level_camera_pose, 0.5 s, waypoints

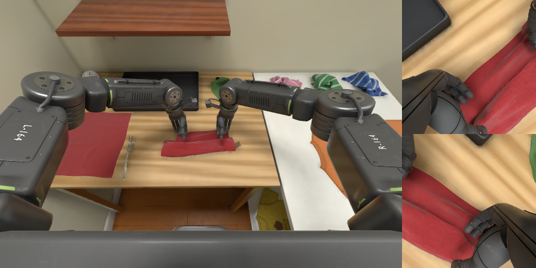R 79 594 378, -6 75 -66, -3 66 75, 43, tips 12 12 104, 18 68 106, 3 68 105, -11 68 102, -23 70 92. L -68 593 378, 15 74 -65, 1 -66 -75, 43, tips 12 -12 105, 18 -67 105, 3 -67 105, -11 -67 102, -24 -69 92. Base. Head 0 57. Camera 1503, 0 84 54, 100 0 0
R520649345494575434497566575043t500500500i500500500m500500500r500500500l500500500 L483648344515574435501434425043t500500500i500500500m500500500r500500500l500500500 B500500500 E500500

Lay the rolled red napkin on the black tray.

R520642347493591458497542591060t500491500i500509500m500508500r500508500l500507499 L483642347514590460502459409060t500509500i500491500m500491500r500491500l501493499
